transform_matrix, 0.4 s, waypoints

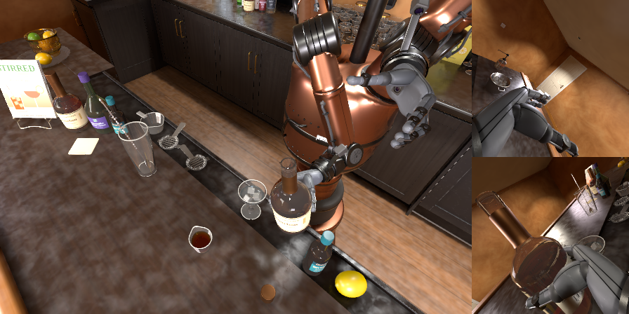R 504 153 159, 88 46 -11, 44 -88 -19, 81, tips 11 -5 104, 17 95 101, 1 92 104, -12 93 101. L 518 234 500, 95 -31 5, -31 -94 16, 81, tips 13 10 103, 18 -89 104, 3 -89 105, -11 -90 102. Camera 854 306 708, -48 -48 -73, -70 71 0
right matrix: 0.184 0.440 0.879 0.504 -0.122 -0.877 0.465 0.153 0.975 -0.193 -0.107 0.159; gripper: 0.081; thumb: 0.011 -0.005 0.104; index: 0.017 0.095 0.101; middle: 0.001 0.092 0.104; ring: -0.012 0.093 0.101
left matrix: 0.002 -0.313 0.950 0.518 0.170 -0.936 -0.309 0.234 0.985 0.162 0.051 0.500; gripper: 0.081; thumb: 0.013 0.010 0.103; index: 0.018 -0.089 0.104; middle: 0.003 -0.089 0.105; ring: -0.011 -0.090 0.102

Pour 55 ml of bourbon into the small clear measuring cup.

right matrix: 0.108 0.436 0.893 0.490 0.022 -0.899 0.437 0.154 0.994 -0.028 -0.107 0.096; gripper: 0.071; thumb: 0.016 0.037 0.103; index: 0.016 0.068 0.107; middle: 0.004 0.071 0.105; ring: -0.011 0.086 0.103
left matrix: 0.001 -0.314 0.949 0.517 0.170 -0.936 -0.309 0.234 0.986 0.161 0.052 0.501
